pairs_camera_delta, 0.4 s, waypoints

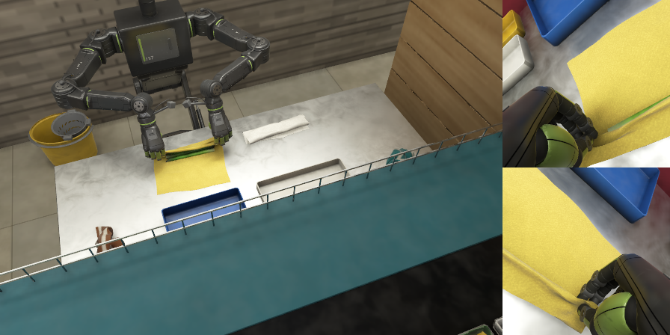R -356 -58 1682, -5 47 88, 34 84 -43, 0, tips 14 47 121, 21 57 125, 4 58 124, -13 54 122, -28 56 109. L -138 -110 1718, -5 46 88, -34 -84 42, 0, tips 14 -51 120, 21 -55 125, 4 -54 124, -12 -52 122, -27 -54 109. Base. Camera 2164, -2 -64 -77

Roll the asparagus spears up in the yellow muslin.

R: position x=+6 y=+22 z=-3 rotation rx=+5.7 ry=-1.6 rz=+1.3 thumb thumb_x=+4 thumb_y=+16 thumb_z=-8 index index_x=-1 index_y=-14 index_z=-5 middle middle_x=+1 middle_y=-4 middle_z=-2 ring ring_x=+0 ring_y=+1 ring_z=+0 little little_x=+0 little_y=+0 little_z=+0 | L: position x=+5 y=+21 z=-2 rotation rx=+5.2 ry=-1.5 rz=+1.3 grip=+1 thumb thumb_x=+4 thumb_y=-14 thumb_z=-7 index index_x=-1 index_y=+12 index_z=-5 middle middle_x=+1 middle_y=+4 middle_z=-2 ring ring_x=+0 ring_y=+0 ring_z=+0 little little_x=+0 little_y=+0 little_z=+0 | base forward=+0 left=+0 turn_left=+0.0
